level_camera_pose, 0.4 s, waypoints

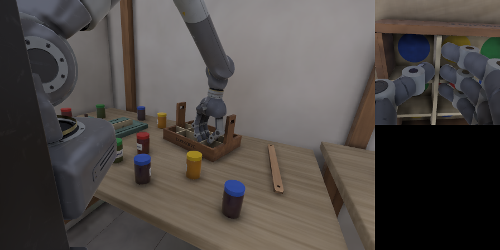R 99 300 715, -7 100 5, -73 -9 68, 6, tips 0 -16 176, 30 13 178, 0 13 178, -30 13 178. Base. Camera 364, 2 33 94, 100 -5 0
R525575429493600505427491568006t500500500i500500500m500500500r500500500 B500500500

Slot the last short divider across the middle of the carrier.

R518562430493600505426491566013t500497500i500505500m500504500r500504500
